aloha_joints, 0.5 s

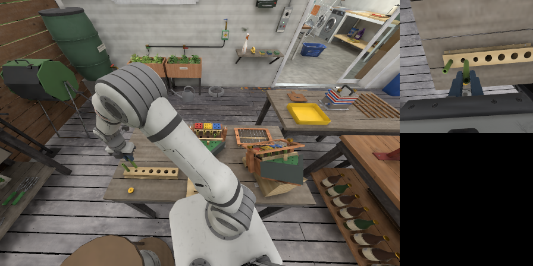R joints -45 34 103 0 42 64, 438 377 170, 0 0 -100, -32 -95 0, 14. Torso joints 562. Base. Head -17 50. Camera -3 128 789, 62 -19 -76, -29 -96 0
[-0.783, 0.599, 1.806, 0.000, 0.734, 1.110, 0.13, 0.562, 0.000, 0.000, 0.000, -0.299, 0.868]

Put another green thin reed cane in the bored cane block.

[-0.583, 0.448, 1.989, 0.000, 0.705, 0.911, 0.08, 0.562, 0.000, 0.000, 0.000, -0.299, 0.867]
